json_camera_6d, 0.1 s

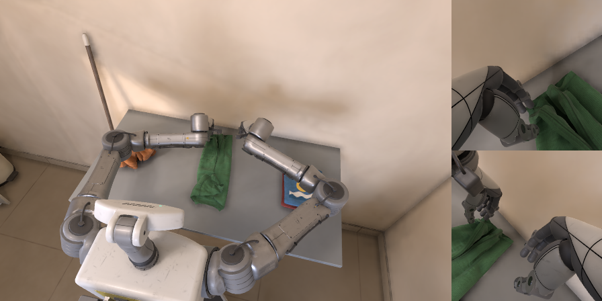R 83 -48 1279, -11 58 81, -15 -81 56, 34, tips 14 25 134, 25 76 136, 7 76 135, -11 76 131. L -83 -73 1393, -1 62 79, -14 78 -61, 27, tips 15 -29 134, 25 -72 135, 6 -73 135, -11 -73 131. Base. Camera 1104, 1 -62 -79
{"right": {"position": [0.083, -0.048, 1.279], "rotation": [-0.983, 0.062, -0.175, -0.151, -0.811, 0.565], "gripper": 0.034, "thumb": [0.014, 0.025, 0.134], "index": [0.025, 0.076, 0.136], "middle": [0.007, 0.076, 0.135], "ring": [-0.011, 0.076, 0.131]}, "left": {"position": [-0.083, -0.073, 1.393], "rotation": [0.990, 0.117, -0.074, -0.138, 0.778, -0.613], "gripper": 0.027, "thumb": [0.015, -0.029, 0.134], "index": [0.025, -0.072, 0.135], "middle": [0.006, -0.073, 0.135], "ring": [-0.011, -0.073, 0.131]}, "base": [0.000, 0.000, 0.000]}

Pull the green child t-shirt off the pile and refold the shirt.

{"right": {"position": [0.083, -0.048, 1.279], "rotation": [-0.983, 0.062, -0.174, -0.151, -0.811, 0.565], "gripper": 0.034, "thumb": [0.015, 0.026, 0.134], "index": [0.025, 0.076, 0.136], "middle": [0.007, 0.076, 0.135], "ring": [-0.011, 0.075, 0.131]}, "left": {"position": [-0.084, -0.065, 1.406], "rotation": [0.990, 0.116, -0.075, -0.138, 0.780, -0.611], "gripper": 0.027, "thumb": [0.015, -0.029, 0.134], "index": [0.025, -0.072, 0.135], "middle": [0.006, -0.073, 0.135], "ring": [-0.011, -0.074, 0.131]}, "base": [0.000, 0.000, 0.000]}
